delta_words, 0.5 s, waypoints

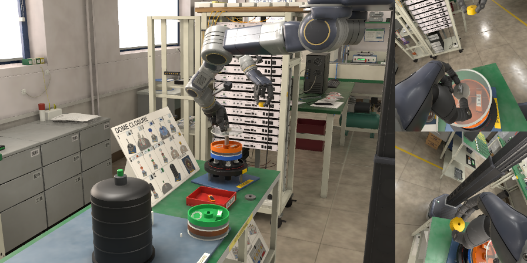R 274 324 1762, 0 100 0, 71 0 -70, 24, tips 15 25 124, 24 64 126, 6 64 126, -10 43 56, -22 42 51. L 115 405 1592, 37 92 -10, -23 -1 -97, 19, tips 17 -23 107, 17 -69 108, 6 -45 66, -10 -42 58, -22 -41 53. Base. Camera 611, 0 25 97, 100 0 0

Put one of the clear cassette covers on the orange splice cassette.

R right 0 close 15t502516496i498489497m500494498r500500500l500500500 L left 1 down 49 tipaway 0 close 3t500499499i500504499m500500499r500500500l500500500 B500500500
